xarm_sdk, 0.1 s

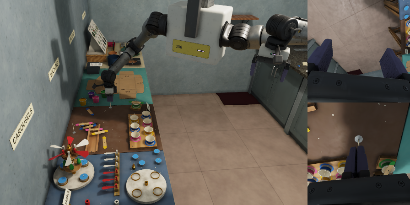R 175 -499 141, 0 0 -100, -82 -57 0, 1. L 368 402 627, 0 0 -100, 0 -100 0, 94. Base. Camera 1298 408 1000, -76 -39 -53, -47 88 3
right.set_servo_cartesian([175.2, -498.8, 141.0, 179.8, 0.0, -55.0])
right.set_gripper_position(13)
left.set_servo_cartesian([368.5, 401.7, 626.6, 180.0, 0.0, 0.0])
left.set_gripper_position(850)
base.move(0.0, 0.0, 0.0)

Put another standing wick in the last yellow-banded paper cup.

right.set_servo_cartesian([184.4, -440.9, 141.0, 180.1, 0.1, -55.0])
right.set_gripper_position(2)
left.set_servo_cartesian([368.5, 401.9, 626.7, 180.0, 0.0, 0.0])
base.move(-0.2, 0.0, 0.0)
